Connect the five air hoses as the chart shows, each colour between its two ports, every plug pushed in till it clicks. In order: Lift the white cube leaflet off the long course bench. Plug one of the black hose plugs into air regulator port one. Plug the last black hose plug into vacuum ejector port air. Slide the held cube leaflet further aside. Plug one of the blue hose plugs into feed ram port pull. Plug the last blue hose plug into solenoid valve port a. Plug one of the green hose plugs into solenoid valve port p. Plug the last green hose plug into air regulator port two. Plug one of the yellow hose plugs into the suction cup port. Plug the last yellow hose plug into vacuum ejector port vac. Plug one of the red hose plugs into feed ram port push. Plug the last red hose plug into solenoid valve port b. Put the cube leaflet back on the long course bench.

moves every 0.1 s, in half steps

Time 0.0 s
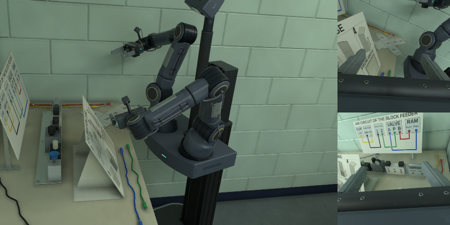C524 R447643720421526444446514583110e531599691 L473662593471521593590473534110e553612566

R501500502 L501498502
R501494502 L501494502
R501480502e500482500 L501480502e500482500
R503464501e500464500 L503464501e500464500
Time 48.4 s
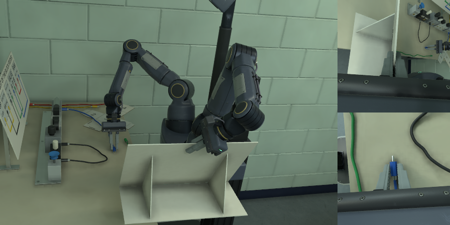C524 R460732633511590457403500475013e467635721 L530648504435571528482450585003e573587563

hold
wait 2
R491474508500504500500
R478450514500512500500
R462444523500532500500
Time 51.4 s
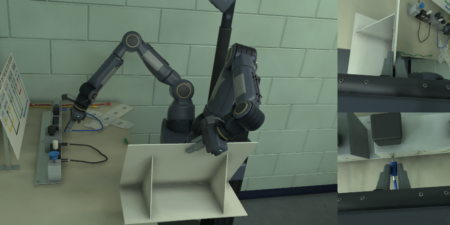C524 R398725655457590490476500597013e468616692 L531648504435571528482450585003e573587563

R482498494
R478498495
R475498494
R475498494
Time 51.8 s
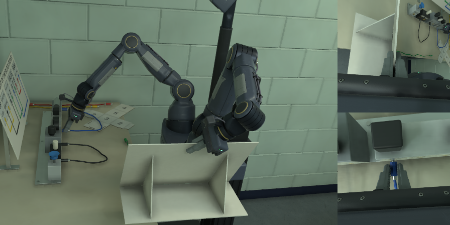C524 R396725654459591490476499597013e467619692 L531648504435571528482450585003e573587563

R484498496
R496498500
R505498501
R507498503
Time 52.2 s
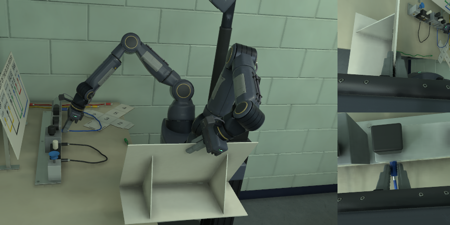C524 R395725654458590490476500597013e467618692 L530648504435571528481450585003e573587563

hold
hold
R505498501500500500513
hold
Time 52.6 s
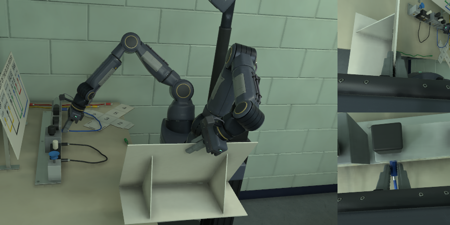C524 R395725654457590490476500597013e467618692 L530648504435571528481450585003e573587563

hold
hold
hold
hold
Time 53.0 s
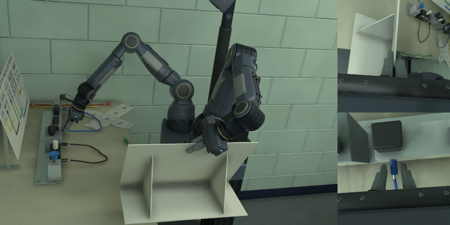C524 R396725654457590490476500597026e467617692 L531648504435571528481450585003e573587563

R505494501500500500508
R521472504
R540446508500506500500
R569434509500530500500
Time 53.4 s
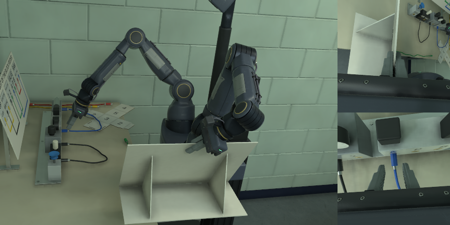C524 R402717655457590492481500598034e472612693 L530648504435571528482450585003e573587563

R593442507499554498500
R609462499500566500500e575432424
R619482495500572500500e568448419
R621494492500574500500
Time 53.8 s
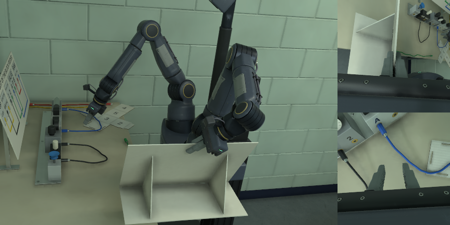C524 R426710654458590513530501595034e488597679 L531648504435571528481450585003e573587563

R626502491502576499500
R624506492502572499500
R629508489501574497500
R625514489501572497500
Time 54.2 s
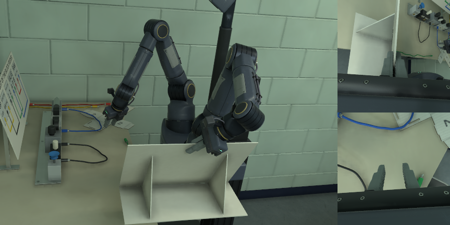C524 R453711652471590533576501566034e497593667 L531648504435571528481450585003e573587563

R622522489502570499500
R601532490502554499500
R575534492499536498500
R543524497499518498500
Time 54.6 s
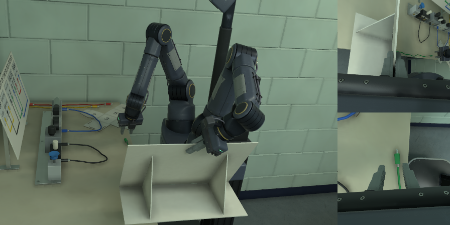C524 R473718649484590541594500535034e500595656 L531648504435571528481450585003e573587563

hold
hold
hold
R498518513500502500496
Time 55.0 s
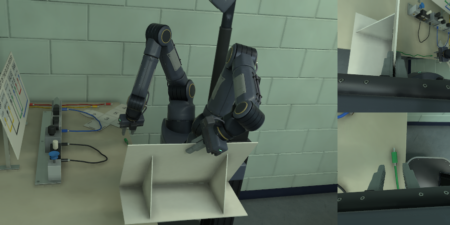C524 R473719650485590541594500535034e500595655 L531648504435571528482450585003e573587563

R496538524500506500500
R493548527
R495548526499504498500
R496540521
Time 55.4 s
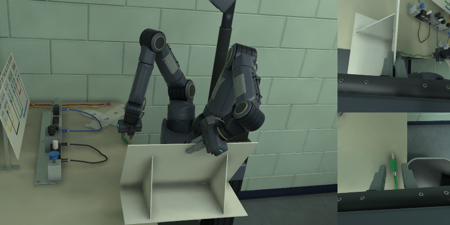C524 R472729655487590542595499531030e494601649 L531648504435571528481450585003e573587563

R497530514
R500516507
R500504504
hold
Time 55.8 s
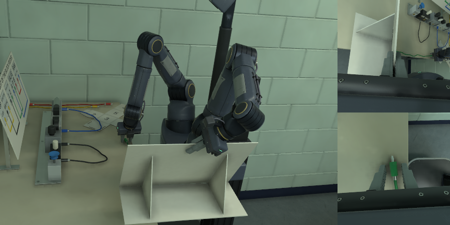C524 R471732656487590542595499531030e492604646 L531648504435571528481450585003e573587563

R501498502498500501470
hold
hold
hold
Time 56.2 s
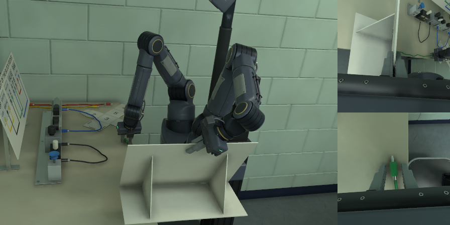C524 R471732656487590541595500531025e492603646 L531648504435571528482450585003e573587563

hold
hold
hold
hold
R491474508
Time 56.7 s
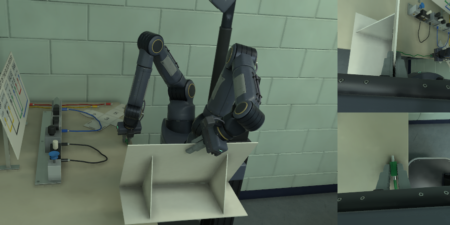C524 R471732656487590541595500531014e492603646 L531648504435571528482450585003e573587563

R477448516
R454434528
R433432536
R413436546
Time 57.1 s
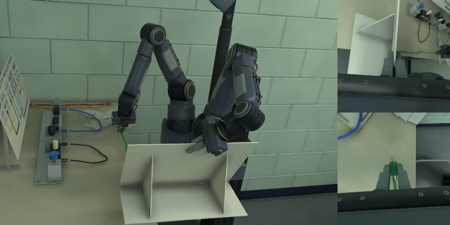C524 R462719661487590541595500531014e494596662 L531648504435571528482450585003e573587563

R401446553
R396456556
R397464554501496502500
R403472548501480502500e481510523
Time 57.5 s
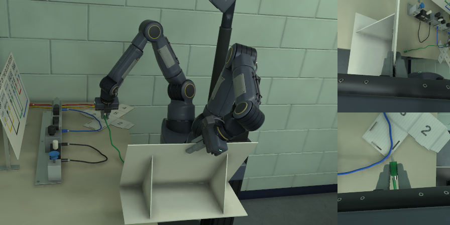C524 R439709672487590541595499532014e490596674 L531648504435571528482450585003e573587563

R414480539501462502500
R425488527501444502500
R439496516499434503500
R449504508498432501500
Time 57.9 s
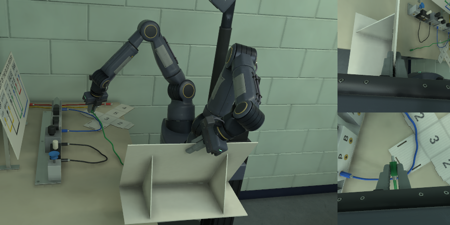C524 R422707678472590534576499564014e488597680 L531648504435571528482450585003e573587563

R452512499498430501500
R464524487498432501500
R475536478500432500500
R482542474500430500500
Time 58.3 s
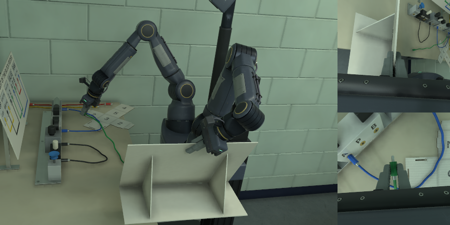C524 R413712676460590515534499594014e484600687 L530648504435571528482450585003e573587563

R484542474498432501500
R484548477498432501500
R480548482498436501500
R469536488497458499500
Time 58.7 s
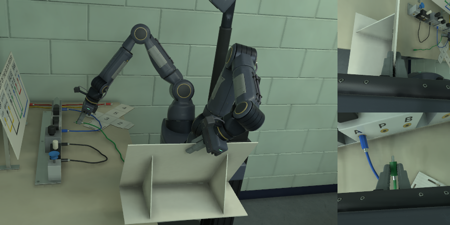C524 R409722671457590494484499599014e477608697 L531648504435571528482450585003e573587563

R463520490497482499500
R477508493500494500500
R493502497
hold
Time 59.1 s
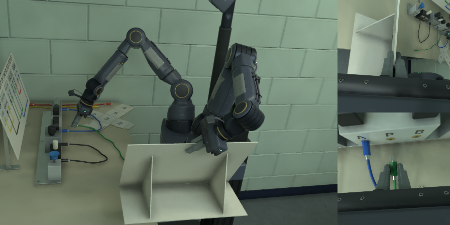C524 R403725669458590490476500597014e473614702 L530648504435571528481450585003e573587563

hold
R487498498
R473500493
R470500493
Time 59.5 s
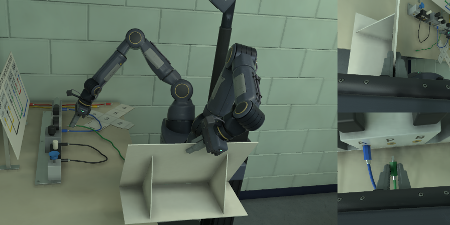C524 R400725668458590490476500597014e471616702 L531648504435571528482450585003e573587563

R475498494
R481498495
R482498497
R482498497
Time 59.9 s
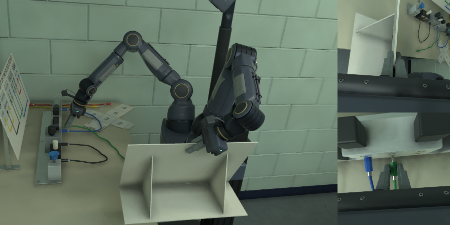C524 R395725667458590490476500597014e469619702 L531648504435571528482450585003e573587563

R482498497
R476500496
R476500496
R476500496
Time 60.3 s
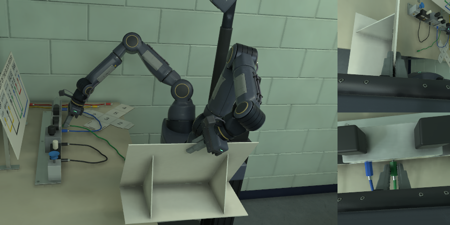C524 R393725666460591490476500597014e467621703 L531648504435571528482450585003e573587563

R485500498
R497500502
R505500504
R507498503
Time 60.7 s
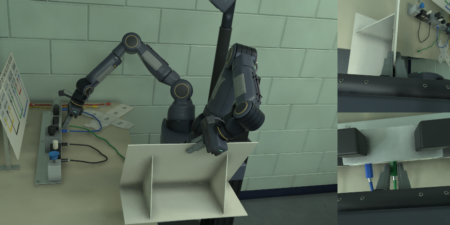C524 R392725666458590490476500597014e468620702 L530648504435571528481450585003e573587563

R507498503
hold
hold
R507498503500500500512
hold
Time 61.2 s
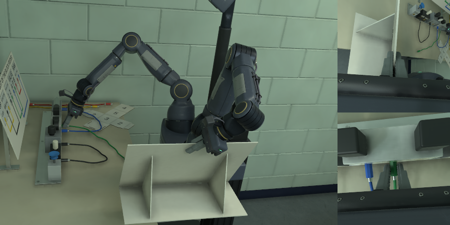C524 R392725666458590489476500597014e468620702 L530648504435571528481450585003e573587563

hold
R507498503
hold
hold
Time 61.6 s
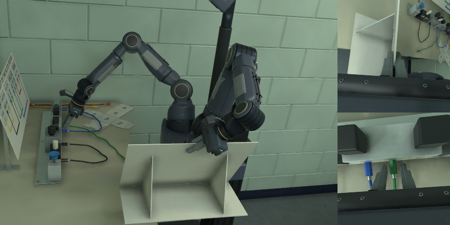C524 R393725667458590490476500597026e468620702 L531648504435571528481450585003e573587563

R510486501500500500508
R525462503
R546444498500486500500
R569438486500464500500
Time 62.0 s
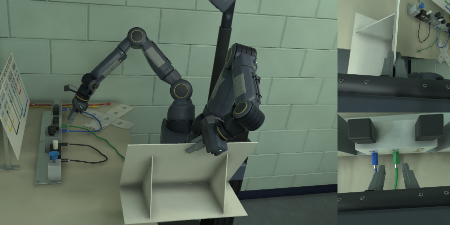C524 R400717666459590487469500595034e474614705 L531648504435571528482450585003e573587563

R583448468500448500500
R594466450500438500500
R595486437499434498500
R596496430499432498500
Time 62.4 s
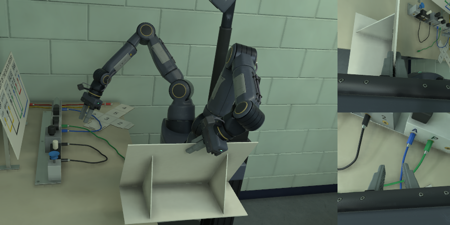C524 R420710654469590470429500571034e483610715 L531648504435571528481450585003e573587563

R596500427497432499500
R596502430497434499500e494518518
R600504430500432500500
R597502429500432500500
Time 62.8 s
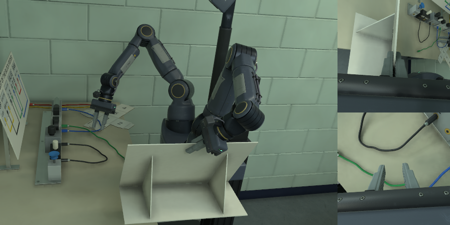C524 R441711639487590459404499528034e482613719 L530648504435571528481450585003e573587563

R597502432499434498500
R598504433497434499500
R597510436497434499500
R594518438499436498500
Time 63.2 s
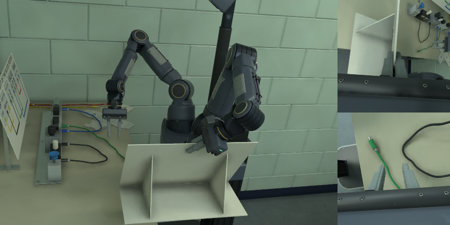C524 R462713625509590457402500478034e474621717 L531648504435571528481450585003e573587563

R581526448499446498500
R564532459500462500500
R541526475500478500500
R520510490
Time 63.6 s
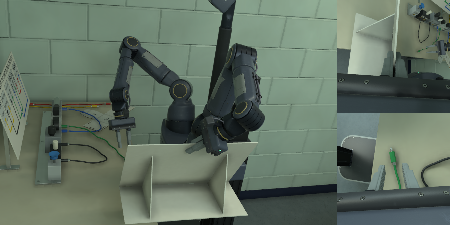C524 R474719616520590461411500454034e465628709 L530648504435571528482450585003e573587563

hold
hold
hold
R505518490500494500496
R511538479500488500500
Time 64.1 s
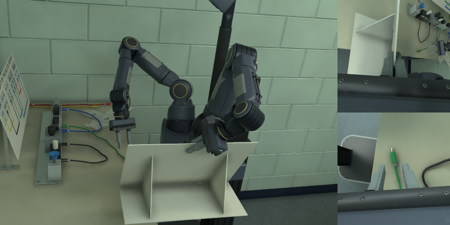C524 R474720616521590461412500453034e464630707 L531648504435571528481450585003e573587563

R514548477500486500500
R515548482500488500500
R512540486500492500500
R508526490
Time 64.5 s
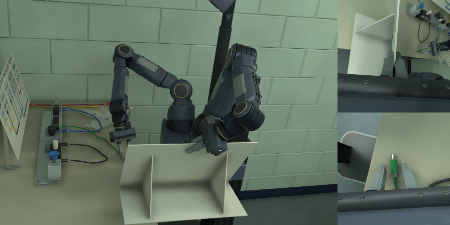C524 R477730611525590463417500445030e458637700 L530648504435571528481450585003e573587563

R505514497
R501504502
hold
R501498502498500501470
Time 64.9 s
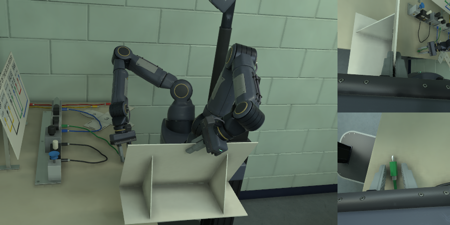C524 R477732610525590463417500445030e457638698 L531648504435571528482450585003e573587563

hold
R501498502500500500500
hold
hold
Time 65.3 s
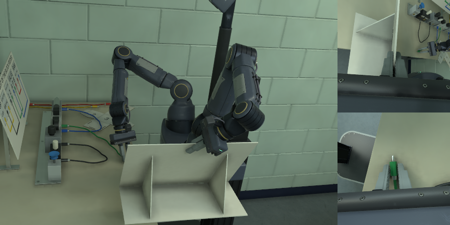C524 R477732610525590463417500445014e457638698 L531648504435571528481450585003e573587563

hold
hold
hold
R491474508500504500500
R476450515500512500500
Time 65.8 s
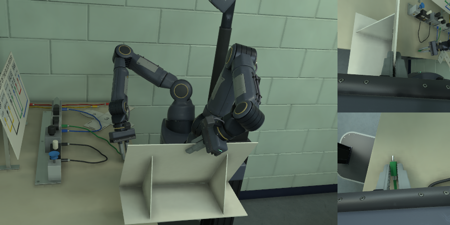C524 R475728611524590462415500447014e458637700 L530648504435571528482450585003e573587563

R457446522500534500500
R441452527500558500500e544432530
R431460533500568500500e549426522
R426472536498568501500
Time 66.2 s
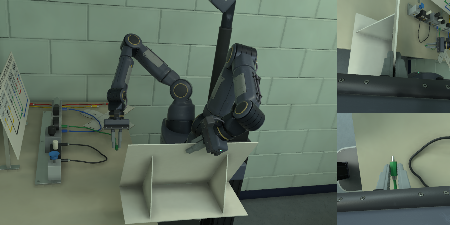C524 R462719617506590456401500487014e467624706 L531648504435571528482450585003e573587563

R421482539498570501500
R423488540500570500500
R422490541501570502500
R422494541501570502500
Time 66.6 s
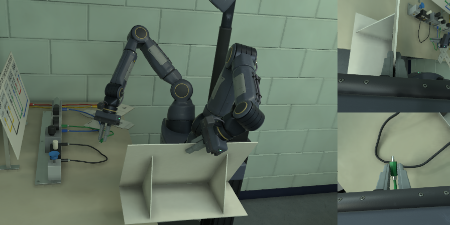C524 R444717625483589459408500539014e475612704 L530648504435571528481450585003e573587563

R425496541500570500500
R421498543500572500500
R424502544501570502500
R425508541501568502500e508482413
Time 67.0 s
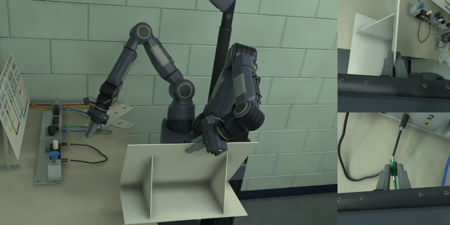C524 R427717634464589473440501580014e479605691 L530648504435571528481450585003e573587563

R432524534502568499500
R437538524500564500500
R445534510501542502500
R457520498501518502500
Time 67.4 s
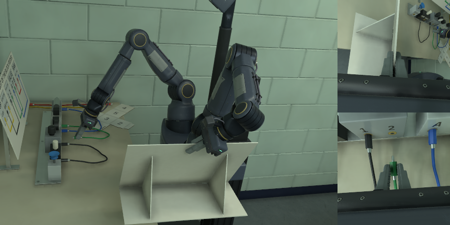C524 R413724638457590488475500597014e476607673 L530648503435571528482450585003e573587563

R476510498
hold
R501500502
hold
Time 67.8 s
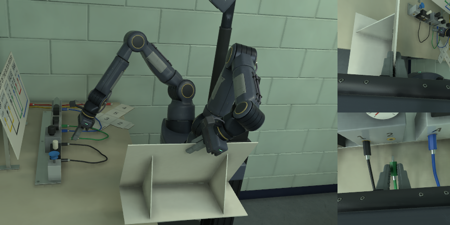C524 R411725638457589489476500597014e474609672 L531648504435571528482450585003e573587563

R500500500
R486500497
R474500495
R471500494
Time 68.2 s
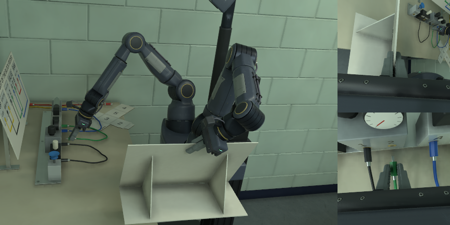C524 R407725636457590489476500597014e472611673 L531648504435571528481450585003e573587563

R474498495
R479498496500500500500
R482498497
R484498496
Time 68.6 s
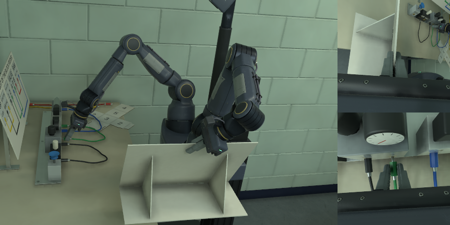C524 R403725635457590489476500597014e469615675 L531648504435571528482450585003e573587563

R481498495
R476500496
R476500496
R476500496
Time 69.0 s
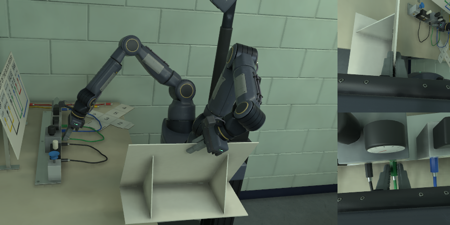C524 R400725635458590490476500597014e467617677 L531648504435571528482450585003e573587563

R485500498
R496500500
R504500502
R507500503
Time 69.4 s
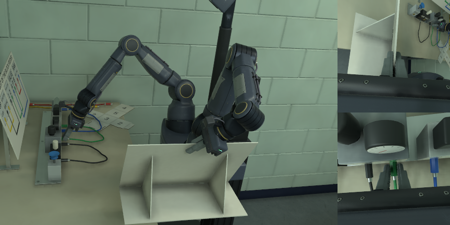C524 R400725635457590489476500597014e467616676 L530648504435571528481450585003e573587563

hold
hold
R505498501500500500513
hold
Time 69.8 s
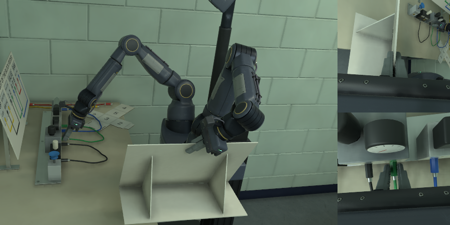C524 R400725635456589489476500597014e468616675 L530648504435571528481450585003e573587563

hold
hold
hold
hold
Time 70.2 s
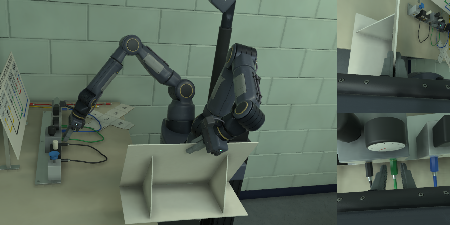C524 R401725635457589489476500597027e468616675 L531648504435571528482450585003e573587563

R504496502500500500515
R518472510
R531446521500506500500
R536434544500532500500
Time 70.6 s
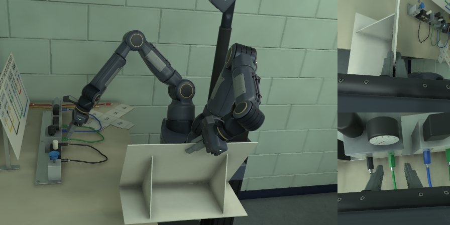C524 R405718638456589491481500598042e472611678 L531648504435571528482450585003e573587563

R533442566499556498500e555448487
R523460584499568498500e544462485
R513478598502574499500
R503492601502572499500
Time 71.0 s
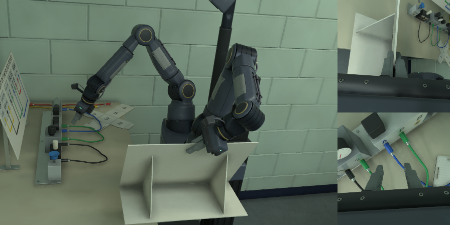C524 R409710656458590514532500595042e482602676 L531648504435571528481450585003e573587563

R499498602500572500500
R500502600500572500500
R504502598501572497500
R503502601501572497500
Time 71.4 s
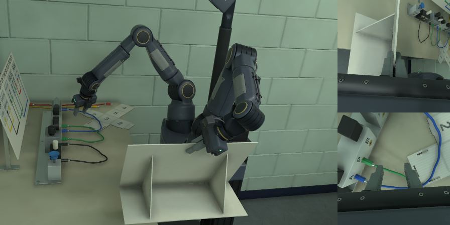C524 R409710678473590533577500564042e480603676 L531648504435571528482450585003e573587563

R502502599500572500500
R503500597500572500500
R503500594500572500500
R505502593500570500500e470530535
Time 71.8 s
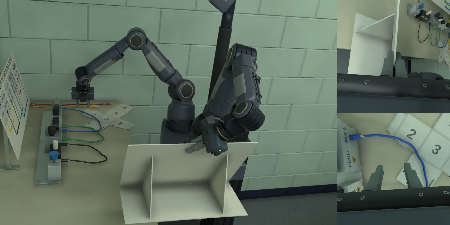C524 R409711699494590543599500514042e475608679 L531648504435571528482450585003e573587563

R506502590500570500500e468534555
R504500591500570500500e471540567
R503502590500568500500e473546571
R504504591500572500500e474554577
